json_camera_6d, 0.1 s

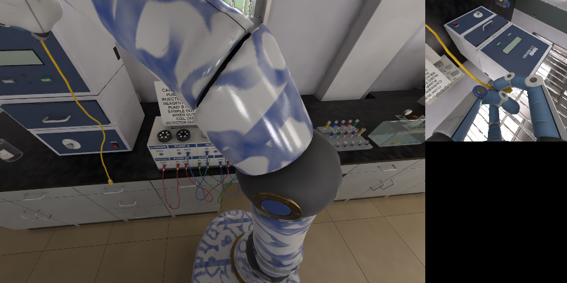R -333 -208 274, -67 -9 73, -36 -82 -43, 14, tips 0 28 103, 8 0 127, -8 0 127. Base. Head -5 47. Camera 748, 0 -68 -73
{"arm": {"position": [-0.333, -0.208, 0.274], "rotation": [-0.643, 0.558, -0.524, -0.362, -0.825, -0.434], "gripper": 0.014, "thumb": [0.000, 0.028, 0.103], "index": [0.008, 0.000, 0.127], "middle": [-0.008, 0.000, 0.127]}, "base": [0.000, 0.000, 0.000], "head": [-0.086, 0.821]}

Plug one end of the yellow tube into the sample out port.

{"arm": {"position": [-0.334, -0.207, 0.274], "rotation": [-0.644, 0.558, -0.524, -0.363, -0.825, -0.434], "gripper": 0.012, "thumb": [0.000, 0.028, 0.103], "index": [-0.008, 0.000, 0.115], "middle": [0.008, 0.000, 0.116]}, "base": [0.000, -0.054, 0.000], "head": [-0.087, 0.821]}
